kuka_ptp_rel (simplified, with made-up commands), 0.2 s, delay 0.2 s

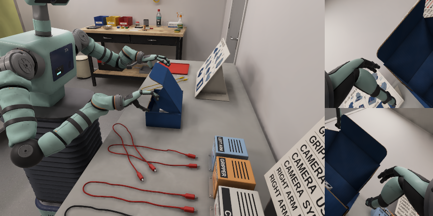R joints 28 45 -35 126 -16 -58 89, 541 -148 130, 82 18 -55, 54 7 84, 58, tips 13 7 104, 18 81 105, 3 74 105. L joints 42 43 -31 129 21 -81 74, 555 137 180, 69 -7 -72, -70 17 -69, 79, tips 13 6 104, 21 -86 105, 4 -85 105. Torso joints 224. Base. Camera 655 -860 532, -8 86 -50, 99 10 1

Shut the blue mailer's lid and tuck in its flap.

R: PTP_REL {A1 1.82, A2 0.71, A3 2.00, A4 -0.16, A5 12.46, A6 -3.94, A7 0.77}
R: GRIP(49.3)
R: SET_index({index_x -0.1, index_y -4.8, index_z 0.2})
L: PTP_REL {A1 9.94, A2 -1.53, A3 1.98, A4 -9.56, A5 21.83, A6 -16.07, A7 6.91}
L: GRIP(78.9)
